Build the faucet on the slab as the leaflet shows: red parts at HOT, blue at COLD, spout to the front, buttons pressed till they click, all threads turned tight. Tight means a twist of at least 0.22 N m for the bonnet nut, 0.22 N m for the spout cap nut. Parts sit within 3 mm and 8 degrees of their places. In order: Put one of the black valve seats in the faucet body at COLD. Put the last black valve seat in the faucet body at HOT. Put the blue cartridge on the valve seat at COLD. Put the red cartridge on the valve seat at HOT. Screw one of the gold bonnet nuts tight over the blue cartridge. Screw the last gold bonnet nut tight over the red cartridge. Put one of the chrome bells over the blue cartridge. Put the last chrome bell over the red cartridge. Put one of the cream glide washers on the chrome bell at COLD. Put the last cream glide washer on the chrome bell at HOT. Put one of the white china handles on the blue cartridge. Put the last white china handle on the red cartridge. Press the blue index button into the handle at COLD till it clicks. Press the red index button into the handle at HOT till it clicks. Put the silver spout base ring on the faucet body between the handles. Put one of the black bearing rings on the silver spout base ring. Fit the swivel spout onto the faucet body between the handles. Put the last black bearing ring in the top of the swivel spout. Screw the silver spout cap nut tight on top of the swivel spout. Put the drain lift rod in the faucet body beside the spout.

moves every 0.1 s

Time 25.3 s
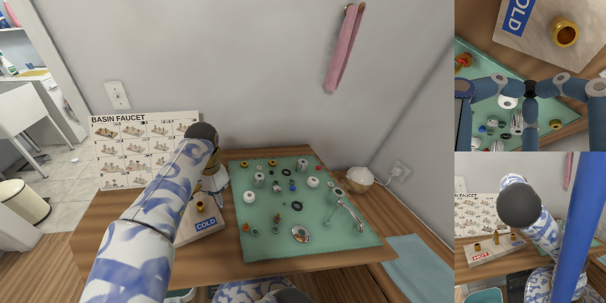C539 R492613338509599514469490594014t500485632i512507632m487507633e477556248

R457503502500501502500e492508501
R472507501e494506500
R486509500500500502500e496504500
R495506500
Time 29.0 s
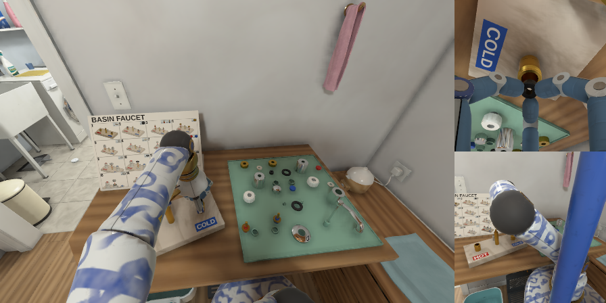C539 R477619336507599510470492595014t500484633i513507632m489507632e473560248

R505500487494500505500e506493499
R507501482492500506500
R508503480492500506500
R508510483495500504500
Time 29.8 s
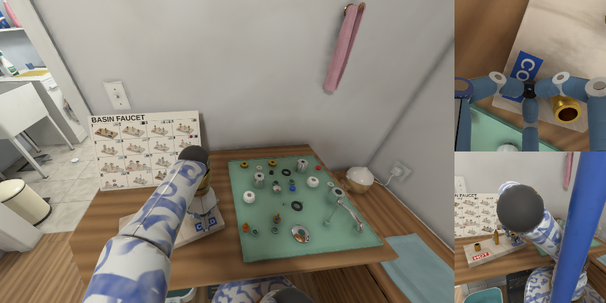C539 R481628325499600499470500595014t500484633i513507632m488507632e477557245

R500508500t500505497i498497499m501498499
R500504500t500502499i499499500m501499500
R500501500t500499500i500501500m500500499
Rt500497500i501501499m499501499
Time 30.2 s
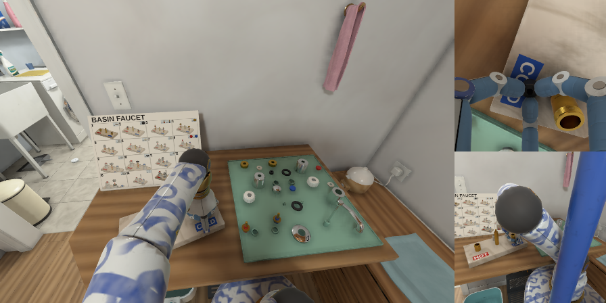C539 R481629325499600499470500595014t500484633i513506632m488507632e476558245

Rt500496500i502502499m498501499
Rt500496500i503502500m496503500
Rt500498500i503502501m496502501
Ri502502501
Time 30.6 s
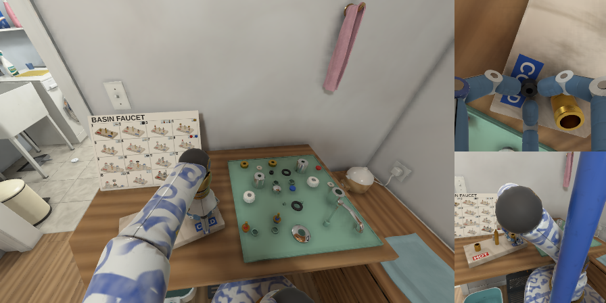C539 R481629325499600499470500595021t500480633i516508632m485509632e476558245

hold
hold
R500501500499500500500
R500503499t500504500i498499500m502499500
Rt500506500i496498500m504498500
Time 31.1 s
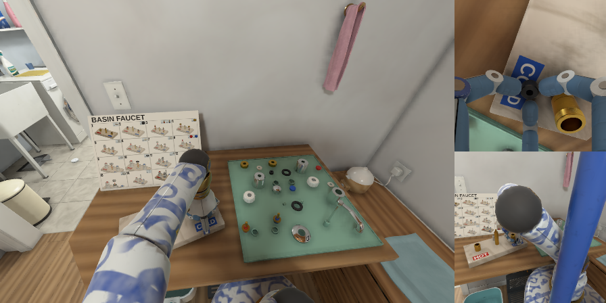C539 R481630325499600498470501595021t500482633i516509632m484509632e476558245

Ri496498500
Rt500505500i496498500m504498500
Rt500500499i499500500m501500500
Rt500501498i497498498m503498498
Rt500502497i495497496m505497496
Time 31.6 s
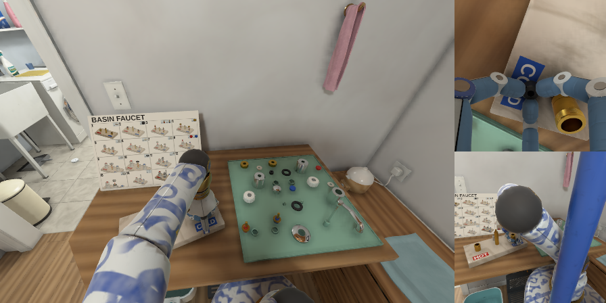C539 R481630325499600499470501595014t500485632i513507633m487508633e476558245

hold
Rt500503499
hold
Rt500504499i495498497m505497497
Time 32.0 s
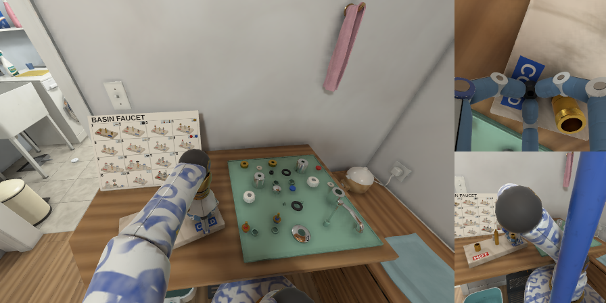C539 R481630325499600499470501595014t500486632i513507632m487507632e476558245

R500499500
R500493500
R500486501
R500480502
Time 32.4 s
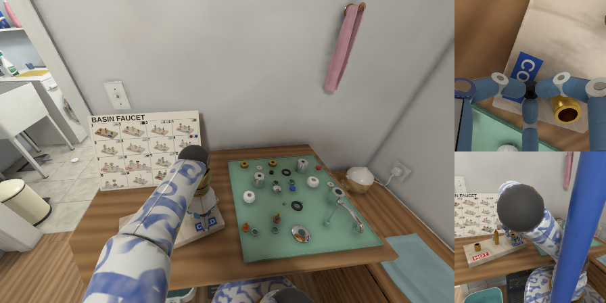C539 R481626325499600499470501595014t500486633i513507632m487508632e477557245

R499478504e502497503
R497481510
R495487515
R494494519
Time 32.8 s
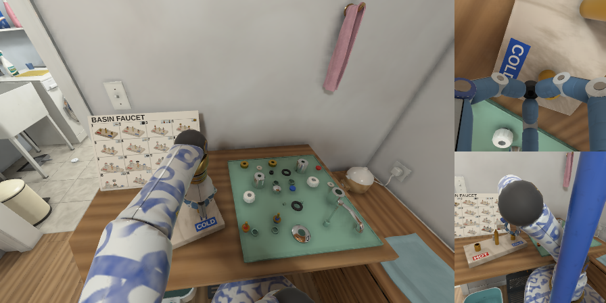C539 R479619330499600498470501595014t500486633i513507632m487508632e477555249

R494499519
R495501516
R497501511
R498501505
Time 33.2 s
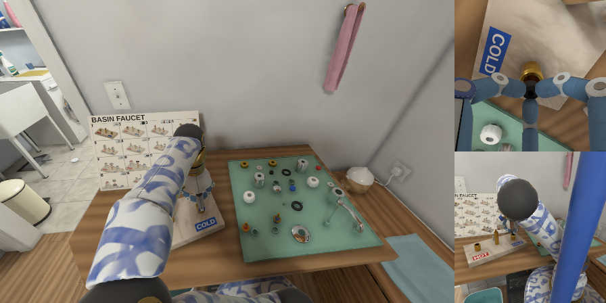C539 R477619336499600498470501595014t500486633i513507632m487508632e477555255

hold
R500500500
hold
hold
R500503499
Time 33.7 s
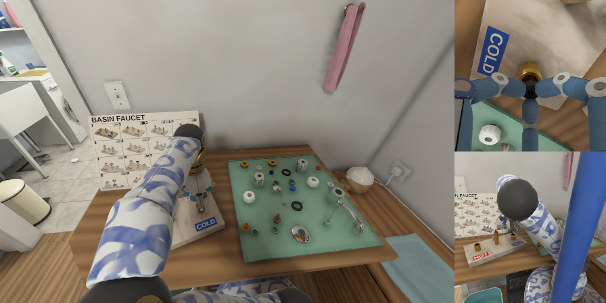C539 R477619336499600499470501595014t500486633i513507632m487508632e476555256

R500505499e496504499
hold
R500501500
hold
hold
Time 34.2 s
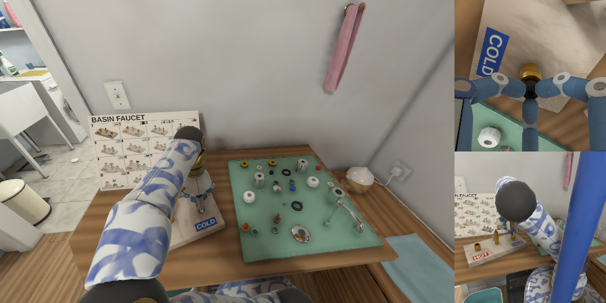C539 R477621336499600499470501595014t500486633i513507632m487508632e475556256

R500502500
R500503500
R499504500
R500504500
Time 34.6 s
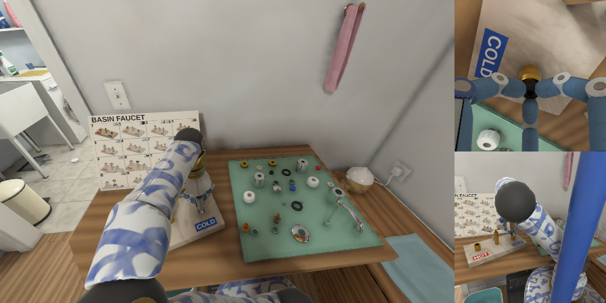C539 R477622336499600498470501595014t500486633i513507632m487507632e475556256

R500503500
Ri496498498
hold
hold
